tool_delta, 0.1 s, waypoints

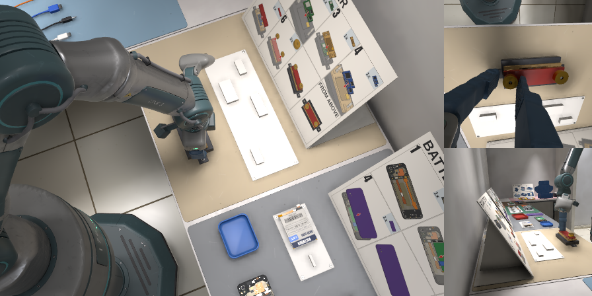R -78 979 379, 0 99 11, -4 -11 99, 35. Camera 1033, -2 94 34, 100 2 0

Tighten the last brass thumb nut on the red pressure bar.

R509498499500509419499
